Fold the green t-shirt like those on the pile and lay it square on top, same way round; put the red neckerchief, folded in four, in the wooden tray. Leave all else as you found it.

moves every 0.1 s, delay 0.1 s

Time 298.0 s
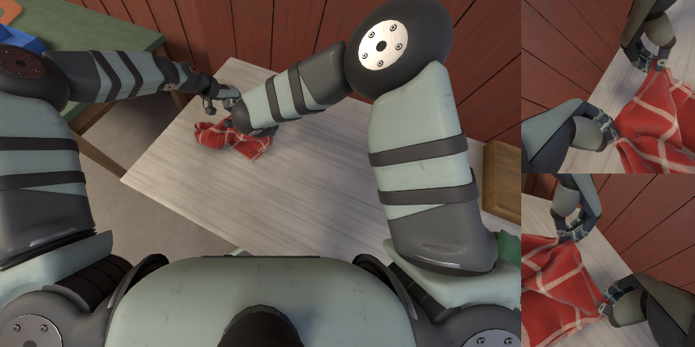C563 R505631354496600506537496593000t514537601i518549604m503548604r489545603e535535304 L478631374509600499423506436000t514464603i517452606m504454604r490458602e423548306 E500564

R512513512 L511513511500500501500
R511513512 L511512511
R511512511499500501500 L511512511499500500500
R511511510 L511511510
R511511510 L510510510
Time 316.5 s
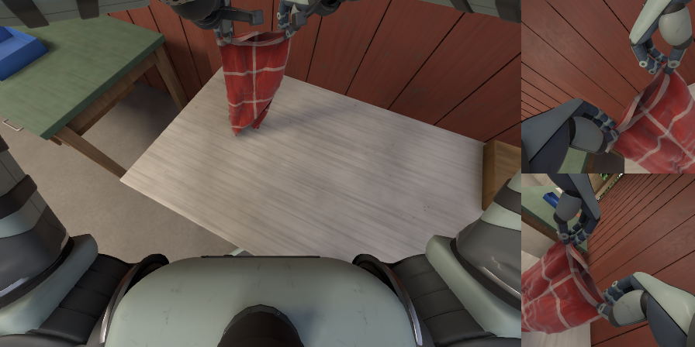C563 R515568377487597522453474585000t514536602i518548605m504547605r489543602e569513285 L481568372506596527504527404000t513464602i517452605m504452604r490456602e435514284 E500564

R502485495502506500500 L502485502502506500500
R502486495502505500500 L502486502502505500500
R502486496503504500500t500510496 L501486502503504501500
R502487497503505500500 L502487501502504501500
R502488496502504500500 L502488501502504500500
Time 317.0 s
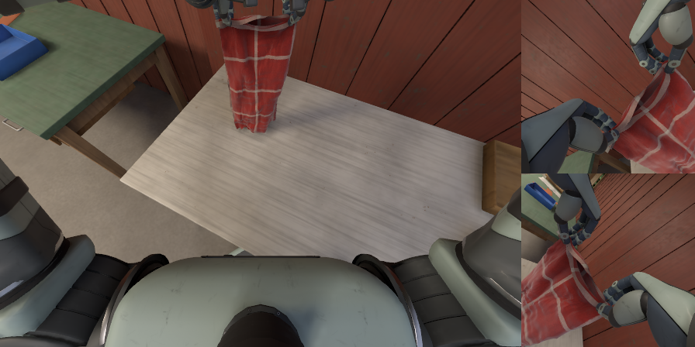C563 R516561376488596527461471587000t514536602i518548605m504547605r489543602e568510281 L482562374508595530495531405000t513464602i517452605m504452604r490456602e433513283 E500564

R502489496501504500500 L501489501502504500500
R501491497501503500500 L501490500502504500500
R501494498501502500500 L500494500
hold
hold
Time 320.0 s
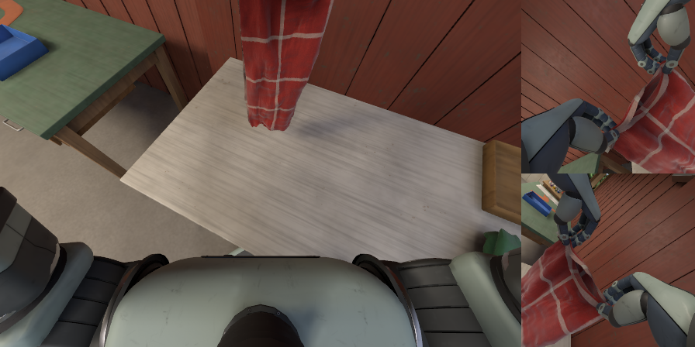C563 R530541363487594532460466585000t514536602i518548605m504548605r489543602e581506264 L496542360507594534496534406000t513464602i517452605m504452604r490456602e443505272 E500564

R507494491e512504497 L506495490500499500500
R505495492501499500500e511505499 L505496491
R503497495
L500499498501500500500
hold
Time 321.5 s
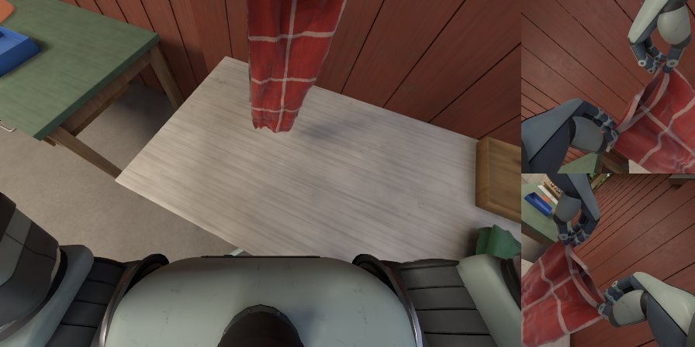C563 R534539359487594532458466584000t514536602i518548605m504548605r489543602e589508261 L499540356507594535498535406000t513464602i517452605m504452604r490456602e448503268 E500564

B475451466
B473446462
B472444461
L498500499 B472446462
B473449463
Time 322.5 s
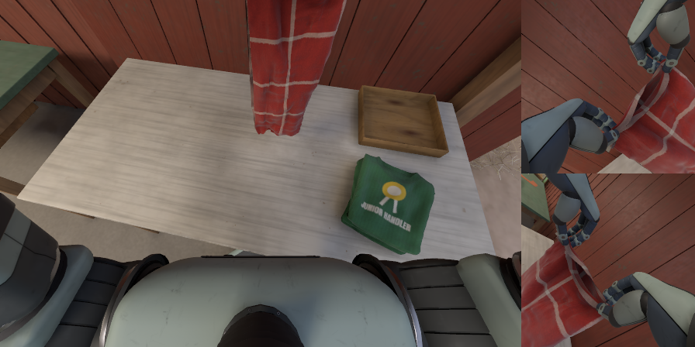C563 R533539360486594532459465584000t514536602i518548605m504548605r489543602e584508263 L498540356506593535497535406000t513464602i517452605m504452604r490456602e444504270 E500564

B500493495
B501485490
R504499498500500500500 B502472482
R511500497 B502461474
B501452468
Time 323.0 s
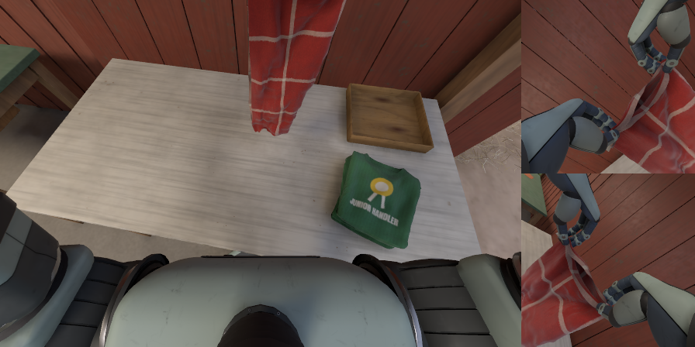C563 R534539360487594532458466584000t514536602i518548605m504548605r489543602e590508262 L500540356507593535498535406000t513464602i517452605m504452604r490456602e449503269 E500564

B501447464
B502444462
B502444462
B501445463
B501448465
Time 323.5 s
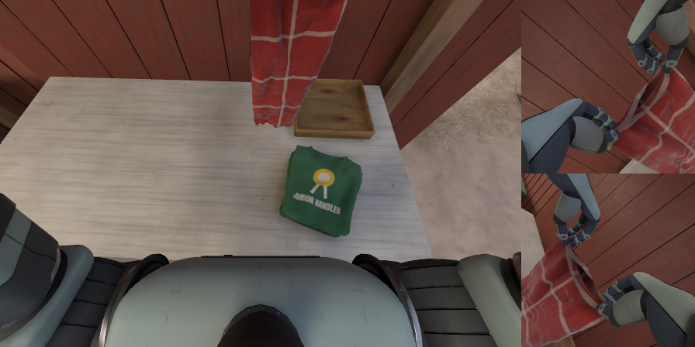C563 R533539359486594532458465584000t514536602i518548605m504547605r489543602e586508262 L499540356506594535497535406000t513464602i517452605m504452604r490456602e446503269 E500564

Ri499491497 B501453468
B501461473
Rt500510496 B501470480
Rm500496498 B501481487
B501492494
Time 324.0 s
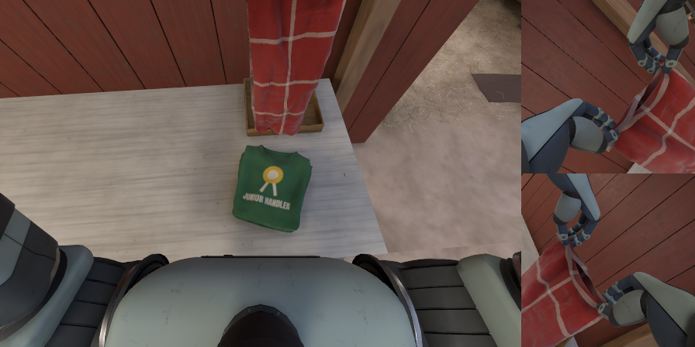C563 R532539359486594532459465584000t514536602i518547605m504547605r489543602e585507262 L498540356506594535497535406000t513464602i517452605m504452604r490456602e444503269 E500564

hold
hold
hold
hold
hold
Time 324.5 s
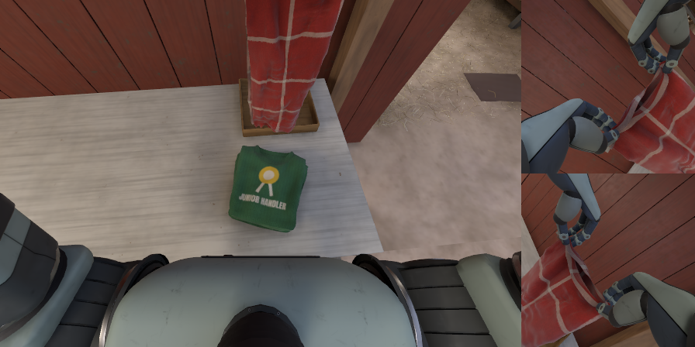C563 R533539359487594532458465584000t514536602i518548605m503546605r489543602e587508262 L499540356506593535497535406000t513464602i517452605m504452604r490456602e447503269 E500564

hold
hold
hold
hold
hold
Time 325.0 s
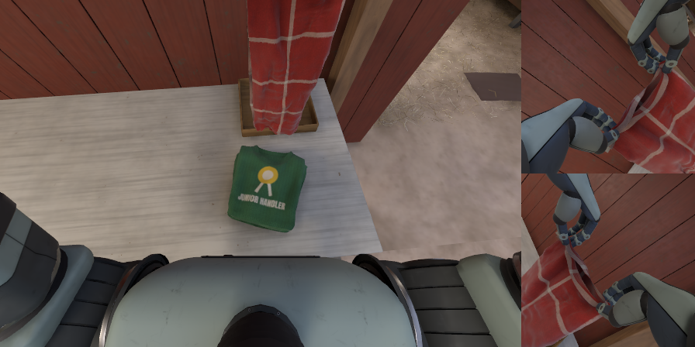C563 R533539359486594532458465584000t514536602i518548605m503546605r489543602e586508262 L499540356506594535497535406000t513464602i517452605m504452604r490456602e446503269 E500564

hold
hold
hold
hold
hold
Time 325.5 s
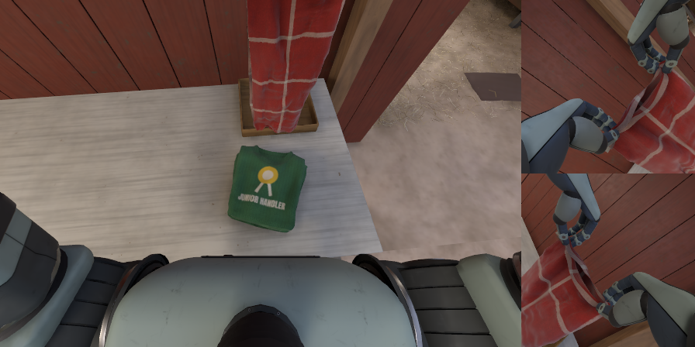C563 R533539359486594532458465584000t514536602i518548605m503546605r489543602e586508262 L499540356506594535497535406000t513464602i517452605m504452604r490456602e446503269 E500564

hold
hold
hold
hold
hold
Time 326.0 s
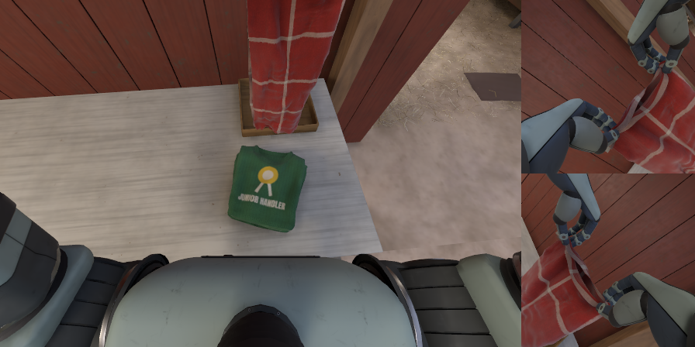C563 R533539359486594532458465584000t514536602i518548605m503546605r489543602e586508262 L499540356506594535497535406000t513464602i517452605m504452604r490456602e446503269 E500564

hold
hold
R500503497 L500503497
R500506496499500500500 L500506496
R500507496 L500508495499499500500
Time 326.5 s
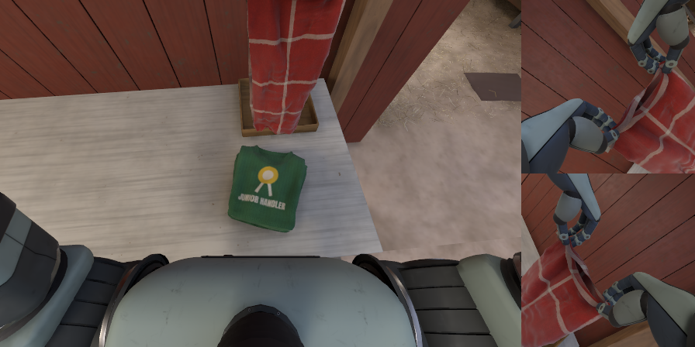C563 R534540359486594532458466584000t514536602i518547605m503546605r489543602e587508262 L499541355506594535497535406000t513464602i517452605m504452604r490456602e446503269 E500564

R500509496499499500500e507505505 L500509495
R500510496499499499500e509507507 L500511496499500500500
R500510496498500499500e507506506 L500511497499500499500
R499511497e506505506 L500512497498500499500
R499512497499499500500e506506507 L499512497498499500500
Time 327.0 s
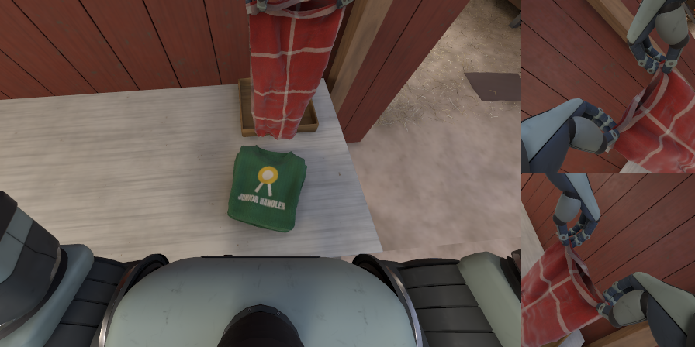C563 R534545357487595529458468585000t514536602i518547605m503546605r489543602e590510263 L500547354506594533498533406000t513464602i517452605m504452604r490456602e445504270 E500564

R500514498498499500500t500511496e508507509 L499513497
R500514498498500500500e508509511 L499515498499500500500
R499515499r500499500e508510512 L499516499498500500500
R498515499499500500500e508511512 L499515500498500500500
R499514500e506509511 L499514501
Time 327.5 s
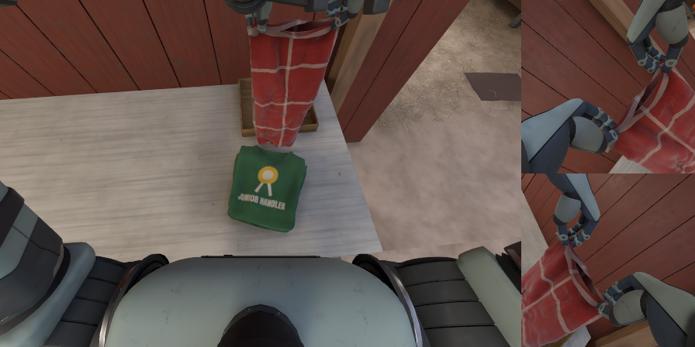C563 R534554357487596526457471585000t514536603i518548605m503546605r489543602e594514268 L500555353506595530499530405000t513464602i517452605m504452604r490456602e445505272 E500564

R499512503499500500500i499490496e503507511 L498512503
R498510508e498505513 L498510508
R497509514e494504514 L497509514
R497507517e493503515 L497507517
R497505517 L497505517
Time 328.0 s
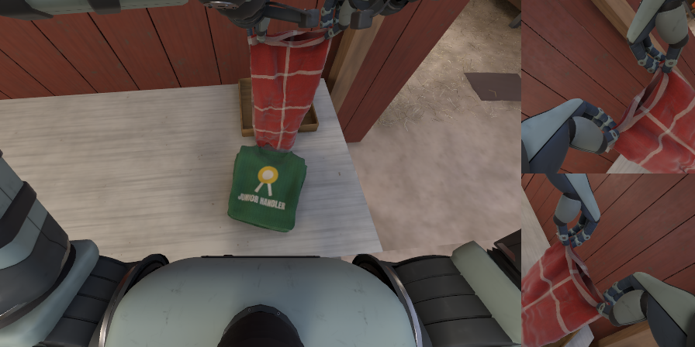C563 R533560362487596525457472586000t514536603i517548605m503546605r489542602e595518274 L499561358506595529499529404000t513464602i517452605m504452604r490456602e445507277 E500564

R497504516501500500500 L498504516
R497503516502500500500 L498503516501500500500
R498503516 L497503516
R498504517501500500500 L497504517502500499500
R497505517501500500500 L497505517
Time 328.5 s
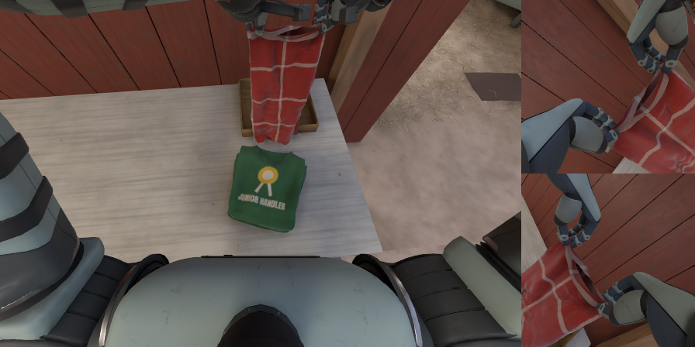C563 R532563372487596526457470585000t514536603i517548605m503546605r489542602e591519281 L498564368506595530499530405000t513464602i517452605m504452604r490456602e447510282 E500564

R497507517502500500500 L497506516501500500500
R497508516 L498507516502500500500
R498508515 L498508516
R498508515502500500500 L498509515501500500500
R497509515 L498509514502500500500
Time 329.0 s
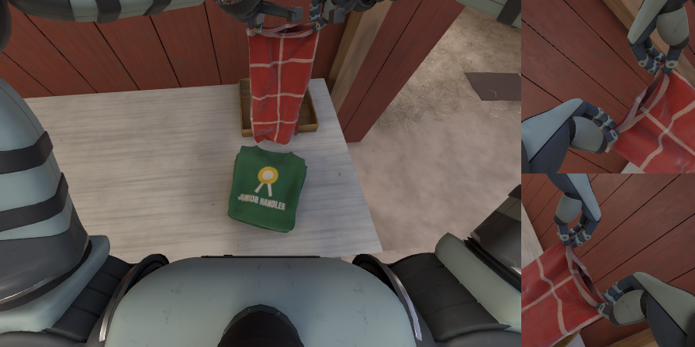C563 R531567382487595528457469585000t514536603i517548605m503546605r489542602e587522287 L497568378506594532499532405000t513464602i517452605m504452604r490456602e449514288 E500564

R497509514 L497510514
R498510513501500500500 L497510514501500500500
R498511513502500500500 L498510513501500500500
R498511512 L499511512502501500500
R498511512502500501500 L498511512
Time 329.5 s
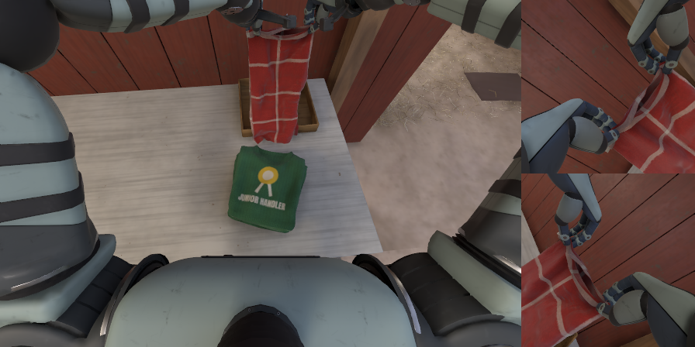C563 R530573390487594531457467584000t514536603i517548605m503546605r489542602e584526293 L496574386506594534499535406000t513464602i517452605m504452604r490456602e451519293 E500564

R498511511 L497511511501500500500
R498511511501500500500 L498511511
R498511511 L498511511502500500500
R498510511501500500500 L498510511
R498509510502500500500 L498509511
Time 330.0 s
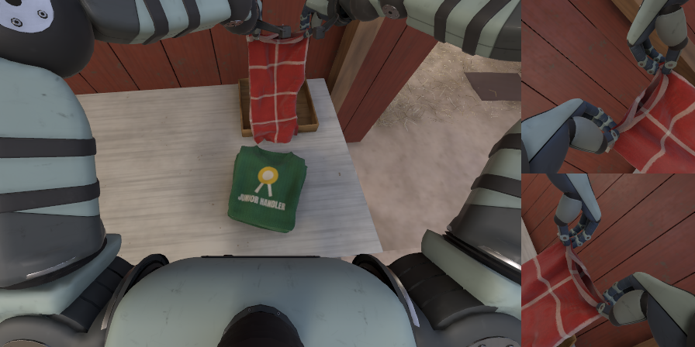C563 R529580397486594532457465583000t514536603i517548605m503546605r489542602e581530299 L495581393506593537498537407000t513464602i517452605m504452604r490456602e452525298 E500564

R498508510 L499509510501500500500
R498508510 L499508510
R498507510501500500500 L498507510502500500500
R498507510502500500500 L498507509
R498506509 L498506509501500500500
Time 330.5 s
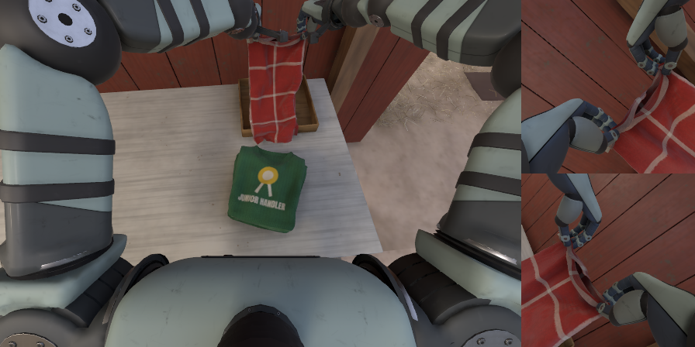C563 R529585403486593534457463582000t514536603i517548605m503546605r489542602e577535303 L495586399506592539498539408000t513464602i517452605m504452604r490456602e454530301 E500564

R499506508 L498506508
R498506508501500500500 L499505508501500500500
R498505507 L499505508
R499504506501500500500 L498504507501500500500
R499503505 L498503505
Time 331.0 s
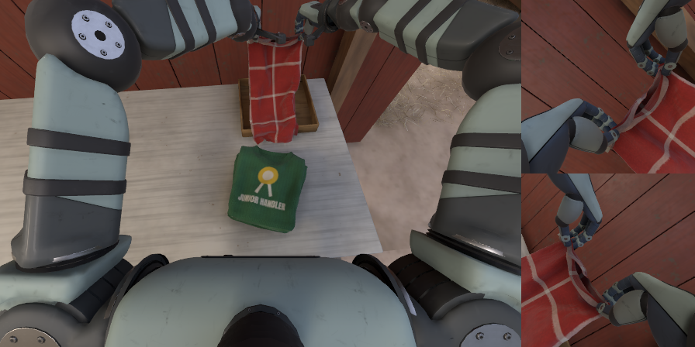C563 R528588409486592536457462582000t514536603i517548605m503546605r489542602e574539307 L494590405505592539498540408000t513464602i517452605m504452604r490456602e456535304 E500564

R499501503 L499502502501500500500
R499500500
hold
hold
hold
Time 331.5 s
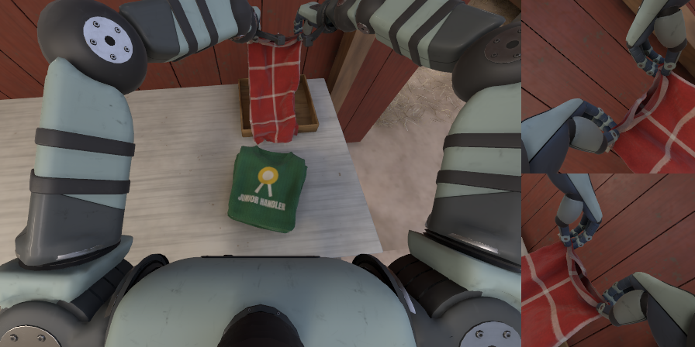C563 R528589410486592536457461582000t514536603i517548605m503546605r489542602e573541308 L494590406505591540498540409000t513464602i517452605m504452604r490456602e456536305 E500564

hold
L498499499
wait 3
R500500501501500500500 L499499501
R500500503 L500499503501500500500
R500501505502501501500 L500501505
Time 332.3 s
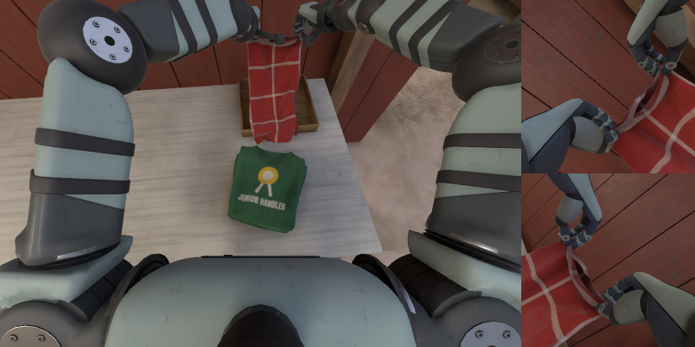C563 R528589411486592537457461581000t514536603i517548605m503546605r489542602e573541308 L494590407505591540498541409000t513464602i517452605m504452604r490456602e456537306 E500564

R500501506 L500501506502500500500
R500501507502500500500 L500501506
R500500507502500500500 L500500507502500500500
R500501508502500500500 L500501508503500500500
R500502508503500500500 L500501508
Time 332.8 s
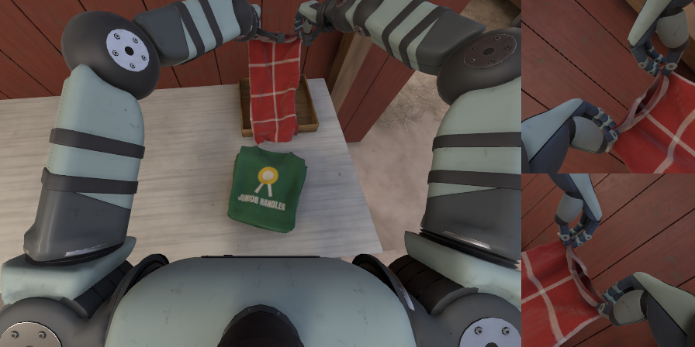C563 R528590415485591540458458581000t514536603i517548605m503546605r489542602e571544310 L494591411505590543498543410000t513464602i517452605m504452604r490456602e459540307 E500564

R500501508503500500500 L499501508502500500500
R500501508502500500500 L499501508503500500500
R499501508502500501500 L499500508
R499502507502500501500 L499501507502500500500
R499501507502500500500 L499501506502500500500
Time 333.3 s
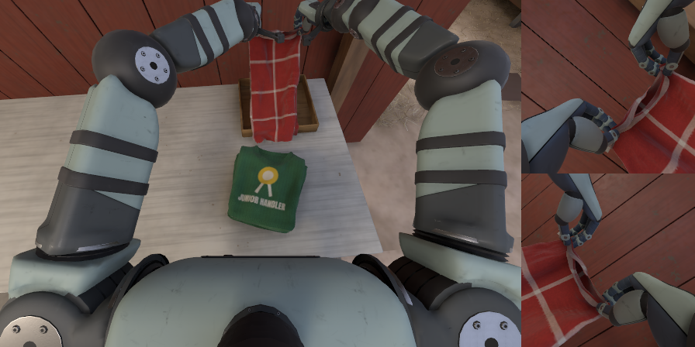C563 R528591420485589543458455579000t514536603i517548605m503546605r489542602e567550313 L494592417505588547498547412000t513464602i517452605m504452604r490456602e462546309 E500564

R499501506502500500500 L499501506502500500500
R499500505502500500500 L498500505502500500500
R499500503 L498501503
hold
R499500498
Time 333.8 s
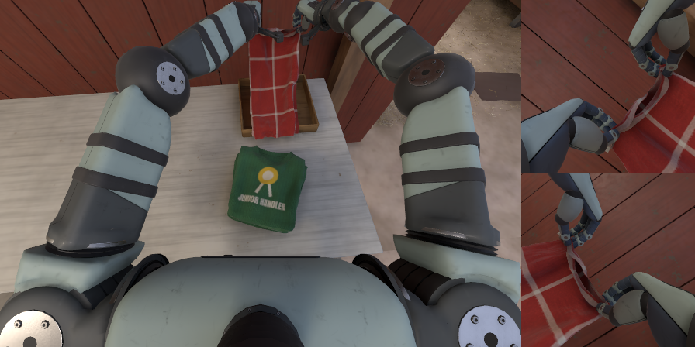C563 R528592425484588546458452577000t514536603i517548605m503546605r489542602e563555314 L494593421504587549498549413000t513464602i517452605m504452604r490456602e464551310 E500564

L499498498
hold
hold
hold
hold
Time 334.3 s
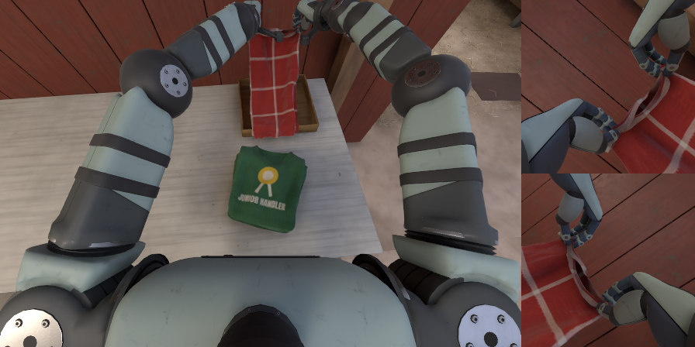C563 R528592425484588546458452577000t514536603i517548605m503546605r489542602e563555315 L494593421504587549498549413000t513464602i517452605m504452604r490456602e464552310 E500564

hold
R500498497 L499499496
hold
hold
L498500498
hold
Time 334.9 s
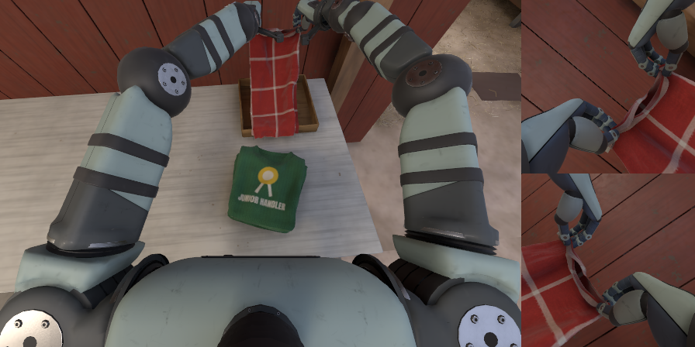C563 R528592425484588546458452577000t514536603i517548605m503546605r489542602e563555315 L494593421504587549498549413000t513464602i517452605m504452604r490456602e464551310 E500564

hold
R499499497
hold
hold
hold
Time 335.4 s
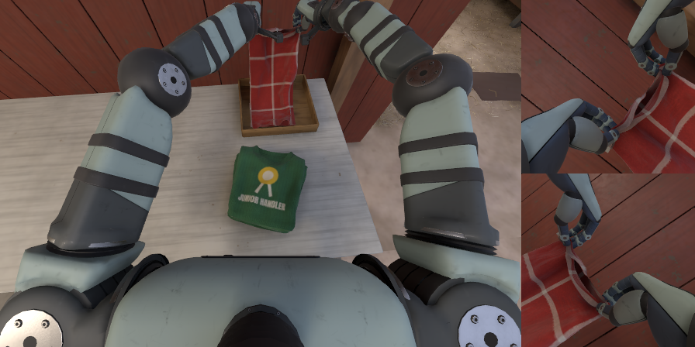C563 R528592425484588546458452577000t514536603i517548605m503546605r489542602e563555315 L494593421504587549498549413000t513464602i517452605m504452604r490456602e464551310 E500564

hold
hold
hold
hold
hold
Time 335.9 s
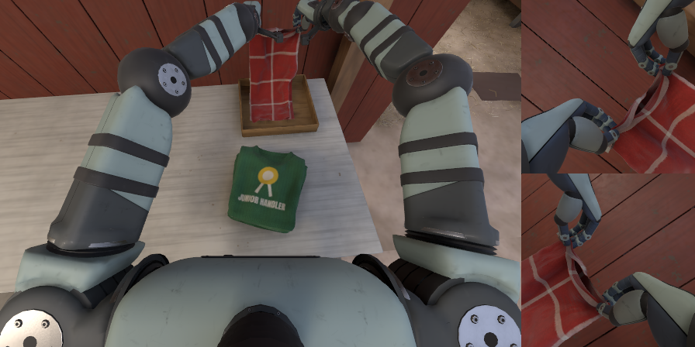C563 R528592425484588546458452577000t514536603i517548605m503546605r489542602e563555315 L494593421504587549498549413000t513464602i517452605m504452604r490456602e464551310 E500564

hold
hold
R499502499 L498501499
R499505500 L498504500
R498507500501501500500 L499507501
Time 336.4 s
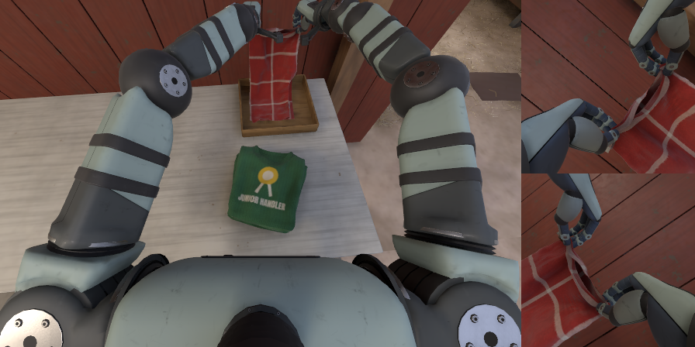C563 R528593425484588546458452577000t514536603i517548605m503546605r489542602e563555315 L493594421504587549498549413000t513464602i517452605m504452604r490456602e464552310 E500564

R498507499 L499508501
R499507499 L498508501
R499508499 L498507500501501500500
R499508499500501499500 L498509499
R499509498 L498509499
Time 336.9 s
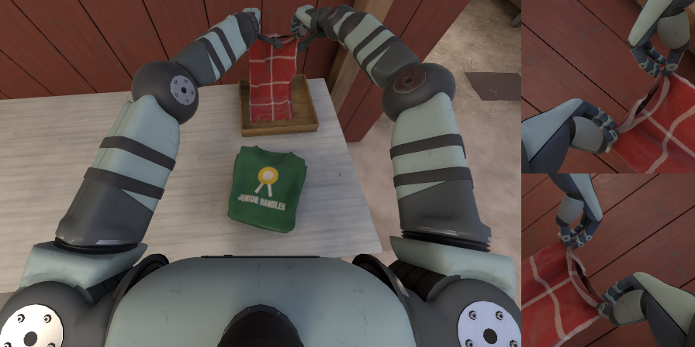C563 R528597426485587546459452577000t514536603i517548605m503546605r489542602e561559316 L493598423505587550497550413000t513464602i517452605m504452604r490456602e465556311 E500564

R499510497 L498510498500501500500
R499510497499501500500 L498510497
R499510495 L498510496499500500500
R499511494499501500500 L499511495498501500500
R499511493498501500500 L499511494498501500500
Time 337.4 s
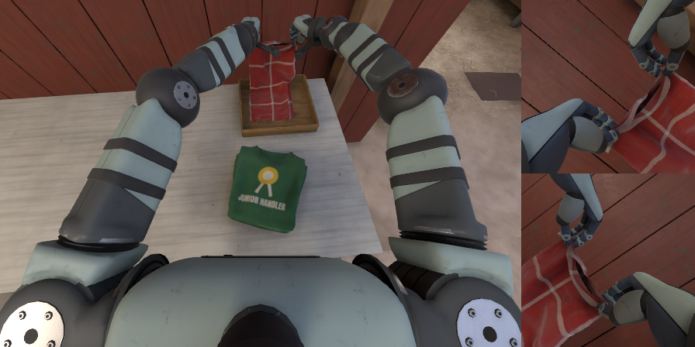C563 R527603426486588545460453579000t514536603i517548605m503546605r489542602e561561316 L493604423505587549496549413000t513464602i517452605m504452604r490456602e465560312 E500564

R499511492 L498511494498501500500
R499510491498500500500 L497511493498501500500
R499509491497501500500 L497510492497500500500
R499508489496501500500 L498508490496500499500
R499507488496500499500 L499507488496501499500
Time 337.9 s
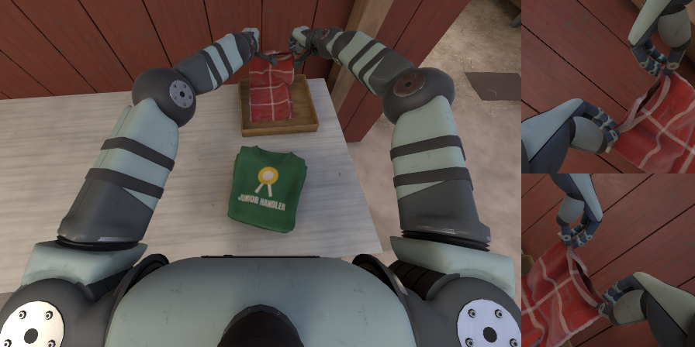C563 R527610422487590541461457582000t514536603i517548605m503546605r489542602e563561316 L493611420506590544495544410000t513464602i517452605m504452604r490456602e463560312 E500564

R500507487496500499500 L499507487496501500500
R500507486496501500500 L499507487496500500500
R500508485496501500500 L499508486496500500500
R500508485495500500500 L499508486496501500500
R500508486495500500500 L499508486495501500500e494500501
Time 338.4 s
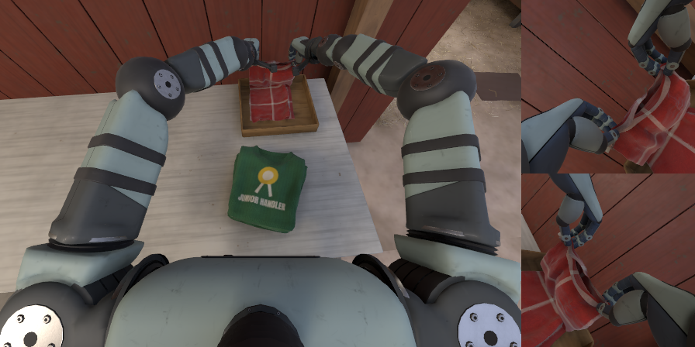C563 R527615416488593534462464585000t514536603i517548605m503546605r489542602e566557315 L493616414507593537494537407000t513464602i517452605m504452604r490456602e460556312 E500564

R499508487496500499500 L499509487495500500500
R499508487496500499500 L499509488496500500500
R500509488496500500500 L499509488497500500500
R500509488497500500500e505505500 L499509488496500499500
R500509487497500500500 L499509488496500499500
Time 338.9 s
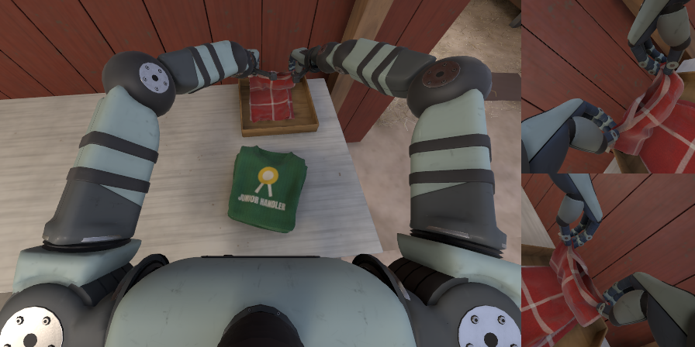C563 R528620409489596527462471588000t514536603i517548605m503546605r489542602e569555314 L493621407507595530494530405000t513464602i517452605m504452604r490456602e457554312 E500564

R500510488496500500500 L499509488496500500500
R500509489496500500500 L500509488497500500500
R499510488496500499500 L500509488497500500500
R499509489497500499500 L499509489496500500500
R499509489497500500500 L499509490496500500500
